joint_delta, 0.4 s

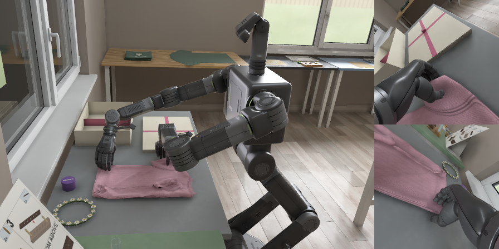R joints 65 22 -72 43 110 -59 -76, 597 -127 17, 2 10 -99, 21 97 11, 33, tips 16 23 124, 21 71 125, 4 70 125, -13 71 122, -28 73 110. L joints 67 5 -98 90 66 -46 -2, 328 -165 16, -1 4 -100, 0 100 4, 39, tips 15 -20 124, 21 -74 125, 4 -74 125, -13 -74 122, -28 -76 109. Torso joints 294. Base. Camera 475 1173 812, -16 -90 -41, -99 15 5

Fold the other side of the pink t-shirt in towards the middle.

R497491503479502497486499t499500501i500500500m500500500r500501500l500500500 L496499499492502504493501t500500500i500500500m500500500r500501500l500500500 B500500500
